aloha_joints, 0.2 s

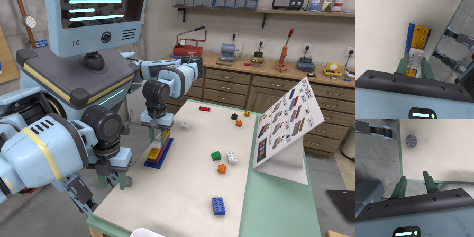R joints 135 63 -92 137 -76 94 -31, 350 -250 100, 0 -1 -100, 96 27 0, 44. L joints 128 15 -89 115 -80 89 17, 367 0 83, 0 0 -100, -99 -12 0, 31. Torso joints 384. Base. Camera 661 -563 571, -30 80 -52, 93 37 3
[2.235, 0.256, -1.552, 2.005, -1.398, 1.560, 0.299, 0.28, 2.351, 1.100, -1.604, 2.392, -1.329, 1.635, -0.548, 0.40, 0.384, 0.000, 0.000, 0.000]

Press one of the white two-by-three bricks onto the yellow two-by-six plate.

[2.232, 0.256, -1.556, 1.999, -1.402, 1.560, 0.293, 0.00, 2.351, 1.099, -1.605, 2.390, -1.329, 1.635, -0.549, 0.40, 0.384, 0.000, 0.000, 0.000]
